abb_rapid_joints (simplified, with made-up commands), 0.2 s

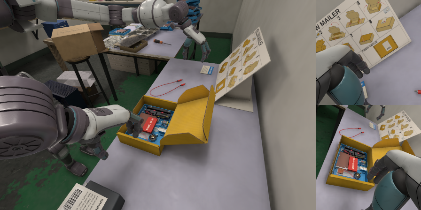R joints 106 49 -79 96 98 -59 -28, 759 -144 177, 0 -1 -100, 35 94 -1, 80, tips 21 8 153, 30 108 155, 6 108 154. L joints 82 59 -46 80 63 -62 12, 854 514 137, -1 0 -100, -100 4 1, 84, tips 21 -6 153, 30 -110 155, 6 -110 155. Torso joints 430. Base. Camera 961 -302 533, -29 66 -70, 93 36 -5
T_ROB_R: MoveAbsJ [105.7,49.1,-79.0,96.1,98.0,-59.5,-27.6], v10, fine, tool0;
T_ROB_R: g_MoveTo 79.9;
T_ROB_R: Set_thumb [21.3,7.6,153.3];
T_ROB_R: Set_index [29.7,107.9,154.9];
T_ROB_R: Set_middle [6.2,108.0,154.4];
T_ROB_L: MoveAbsJ [81.6,58.7,-46.1,80.4,62.9,-62.4,12.0], v10, fine, tool0;
T_ROB_L: g_MoveTo 83.6;
T_ROB_L: Set_thumb [21.2,-5.9,153.2];
T_ROB_L: Set_index [30.2,-109.6,154.7];
T_ROB_L: Set_middle [5.5,-110.2,154.7];
Set_torso [429.9];
Set_base [0.0,0.0,0.0];

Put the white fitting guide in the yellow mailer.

T_ROB_R: MoveAbsJ [105.7,49.1,-79.0,96.0,98.0,-59.4,-27.6], v10, fine, tool0;
T_ROB_R: g_MoveTo 79.8;
T_ROB_R: Set_thumb [21.7,7.9,153.7];
T_ROB_R: Set_index [29.7,108.6,154.9];
T_ROB_R: Set_middle [6.2,108.1,154.4];
T_ROB_L: MoveAbsJ [83.1,57.0,-45.9,72.3,65.0,-60.6,5.0], v300, fine, tool0;
T_ROB_L: g_MoveTo 83.7;
T_ROB_L: Set_thumb [21.3,-5.8,153.2];
T_ROB_L: Set_index [30.2,-109.8,154.7];
T_ROB_L: Set_middle [5.6,-110.7,154.7];
